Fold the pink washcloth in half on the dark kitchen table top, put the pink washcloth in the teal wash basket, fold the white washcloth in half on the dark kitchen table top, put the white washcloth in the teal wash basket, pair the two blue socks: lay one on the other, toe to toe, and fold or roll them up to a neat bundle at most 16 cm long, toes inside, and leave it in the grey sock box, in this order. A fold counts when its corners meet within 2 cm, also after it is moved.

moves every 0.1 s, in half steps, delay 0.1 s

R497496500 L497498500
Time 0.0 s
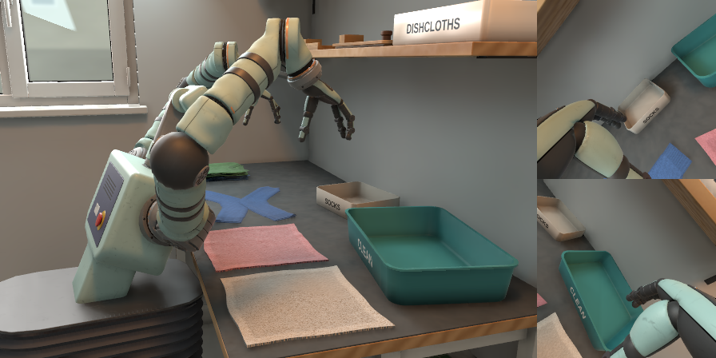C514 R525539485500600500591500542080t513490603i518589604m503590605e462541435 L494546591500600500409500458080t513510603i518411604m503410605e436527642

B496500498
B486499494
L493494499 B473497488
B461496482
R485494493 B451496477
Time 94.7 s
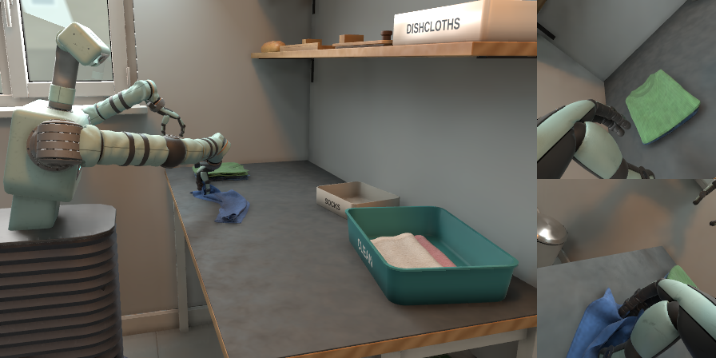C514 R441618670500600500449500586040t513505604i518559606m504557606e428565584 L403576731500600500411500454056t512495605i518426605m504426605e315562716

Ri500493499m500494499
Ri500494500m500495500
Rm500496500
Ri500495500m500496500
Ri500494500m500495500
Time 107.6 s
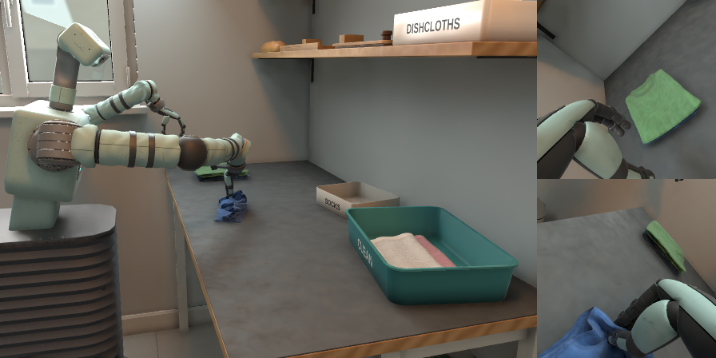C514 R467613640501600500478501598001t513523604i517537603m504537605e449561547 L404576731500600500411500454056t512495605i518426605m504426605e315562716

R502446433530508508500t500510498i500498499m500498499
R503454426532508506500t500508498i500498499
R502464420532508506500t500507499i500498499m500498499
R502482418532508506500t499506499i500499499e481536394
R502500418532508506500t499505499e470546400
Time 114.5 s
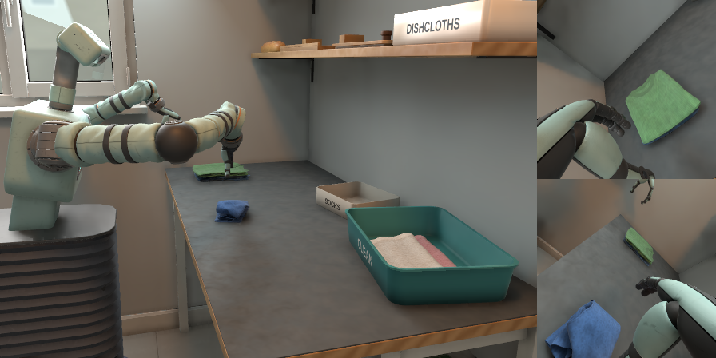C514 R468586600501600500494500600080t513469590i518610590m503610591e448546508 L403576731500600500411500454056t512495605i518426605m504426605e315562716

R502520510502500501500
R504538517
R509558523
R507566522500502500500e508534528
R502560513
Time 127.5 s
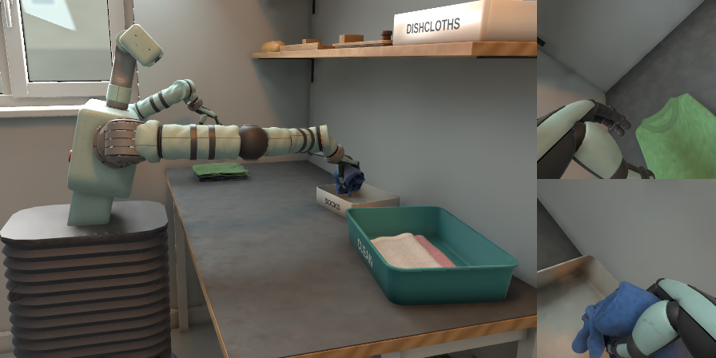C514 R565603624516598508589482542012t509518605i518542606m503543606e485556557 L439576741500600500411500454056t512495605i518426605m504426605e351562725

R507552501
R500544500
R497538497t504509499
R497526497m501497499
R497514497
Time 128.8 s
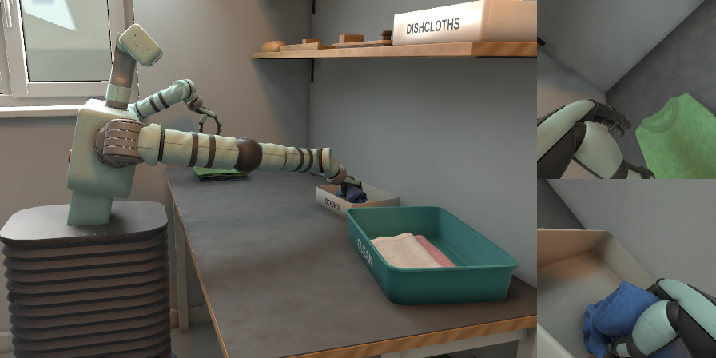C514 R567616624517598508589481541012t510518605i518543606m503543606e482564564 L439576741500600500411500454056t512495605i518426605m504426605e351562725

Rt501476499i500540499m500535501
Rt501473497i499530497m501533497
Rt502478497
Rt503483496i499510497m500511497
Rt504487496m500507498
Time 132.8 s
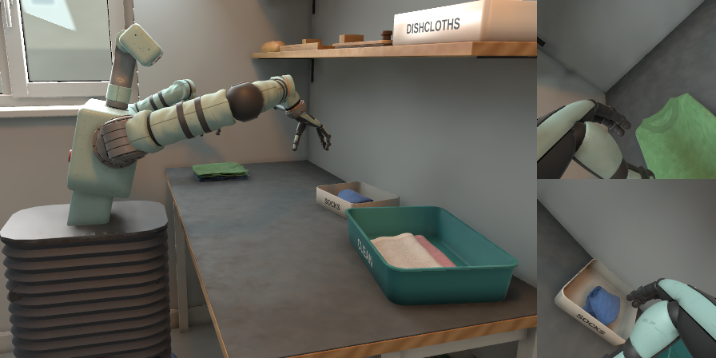C514 R531568614500600500596500527080t513490603i518589604m503589605e483527537 L439576741500600500411500454056t512495605i518426605m504426605e351562725

done
